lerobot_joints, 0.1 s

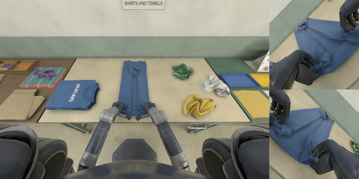R joints -1 -18 -19 112 -13 -57 12, 371 -91 817, 4 0 -100, 99 16 4, 10, tips 16 40 121, 21 62 124, 4 67 124, -13 65 122, -28 67 110. L joints -4 -17 -14 112 -9 -57 8, 375 101 816, 4 -1 -100, -98 18 -4, 11, tips 16 -39 121, 21 -63 123, 4 -66 124, -13 -65 122, -28 -67 109. Torso joints 631. Base. Head 0 54. Camera 104 0 1482, 58 0 -81, 0 -100 0
{"right_j1.pos": -1.0, "right_j2.pos": -17.7, "right_j3.pos": -19.3, "right_j4.pos": 112.3, "right_j5.pos": -13.1, "right_j6.pos": -57.0, "right_j7.pos": 11.5, "right_grip.pos": 10, "right_thumb_x.pos": 16.5, "right_thumb_y.pos": 39.7, "right_thumb_z.pos": 120.6, "right_index_x.pos": 20.9, "right_index_y.pos": 62.4, "right_index_z.pos": 124.1, "right_middle_x.pos": 4.2, "right_middle_y.pos": 66.6, "right_middle_z.pos": 124.1, "right_ring_x.pos": -12.6, "right_ring_y.pos": 65.0, "right_ring_z.pos": 121.8, "right_little_x.pos": -27.6, "right_little_y.pos": 67.2, "right_little_z.pos": 109.5, "left_j1.pos": -4.4, "left_j2.pos": -17.0, "left_j3.pos": -13.5, "left_j4.pos": 112.1, "left_j5.pos": -8.8, "left_j6.pos": -56.7, "left_j7.pos": 7.9, "left_grip.pos": 11, "left_thumb_x.pos": 16.3, "left_thumb_y.pos": -38.9, "left_thumb_z.pos": 120.8, "left_index_x.pos": 21.0, "left_index_y.pos": -62.9, "left_index_z.pos": 123.4, "left_middle_x.pos": 4.3, "left_middle_y.pos": -66.3, "left_middle_z.pos": 123.6, "left_ring_x.pos": -12.6, "left_ring_y.pos": -64.9, "left_ring_z.pos": 122.0, "left_little_x.pos": -27.8, "left_little_y.pos": -66.8, "left_little_z.pos": 109.2, "t1.pos": 630.7, "forward.pos": 0.0, "left.pos": 0.0, "turn_left.pos": 0.0, "pan.pos": 0.0, "tilt.pos": 54.4}

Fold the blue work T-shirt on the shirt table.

{"right_j1.pos": -1.0, "right_j2.pos": -17.7, "right_j3.pos": -19.3, "right_j4.pos": 112.2, "right_j5.pos": -13.1, "right_j6.pos": -57.0, "right_j7.pos": 11.5, "right_grip.pos": 0, "right_thumb_x.pos": 16.5, "right_thumb_y.pos": 42.9, "right_thumb_z.pos": 119.7, "right_index_x.pos": 20.9, "right_index_y.pos": 58.3, "right_index_z.pos": 122.8, "right_middle_x.pos": 4.2, "right_middle_y.pos": 62.6, "right_middle_z.pos": 124.1, "right_ring_x.pos": -12.6, "right_ring_y.pos": 62.0, "right_ring_z.pos": 121.8, "right_little_x.pos": -27.6, "right_little_y.pos": 63.2, "right_little_z.pos": 109.5, "left_j1.pos": -4.4, "left_j2.pos": -16.8, "left_j3.pos": -13.5, "left_j4.pos": 111.8, "left_j5.pos": -8.8, "left_j6.pos": -56.8, "left_j7.pos": 7.9, "left_grip.pos": 0, "left_thumb_x.pos": 16.1, "left_thumb_y.pos": -42.4, "left_thumb_z.pos": 119.8, "left_index_x.pos": 21.0, "left_index_y.pos": -59.7, "left_index_z.pos": 122.6, "left_middle_x.pos": 4.3, "left_middle_y.pos": -63.2, "left_middle_z.pos": 123.6, "left_ring_x.pos": -12.6, "left_ring_y.pos": -61.9, "left_ring_z.pos": 122.0, "left_little_x.pos": -27.8, "left_little_y.pos": -63.8, "left_little_z.pos": 109.2, "t1.pos": 630.6, "forward.pos": 0.1, "left.pos": 0.1, "turn_left.pos": 0.0, "pan.pos": 0.1, "tilt.pos": 54.4}
